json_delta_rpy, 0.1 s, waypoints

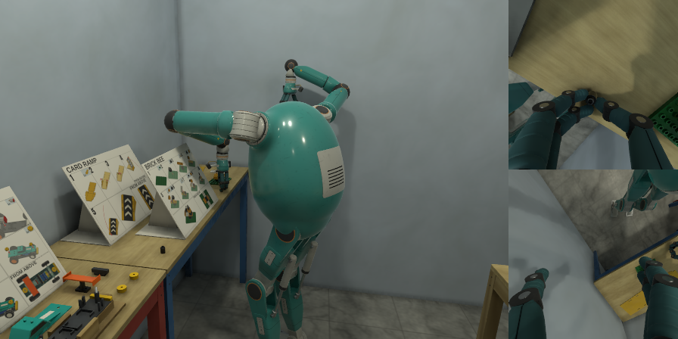R 294 -414 380, 0 1 -100, 0 100 1, 126, tips 0 -75 146, 12 74 147, -12 74 147. L 366 36 23, 1 0 -100, 89 -46 0, 4, tips 0 10 144, 12 -15 147, -12 -6 144. Base. Camera -854 1237 568, 62 -74 -26, -76 -65 2

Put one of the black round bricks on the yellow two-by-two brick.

{"right": {"position": {"x": 0.2, "y": -0.2, "z": -0.1}, "rotation": {"roll": -0.7, "pitch": -0.1, "yaw": 0.0}}, "left": {"position": {"x": 0.0, "y": -0.1, "z": 17.9}, "rotation": {"roll": 0.0, "pitch": 0.0, "yaw": -0.5}, "grip": 0.00, "thumb": {"thumb_x": 0.0, "thumb_y": -4.2, "thumb_z": -1.9}, "index": {"index_x": 0.0, "index_y": 9.8, "index_z": -3.8}, "middle": {"middle_x": 0.0, "middle_y": -0.3, "middle_z": -0.2}}, "base": {"forward": -0.1, "left": -0.1, "turn_left": 0.0}}
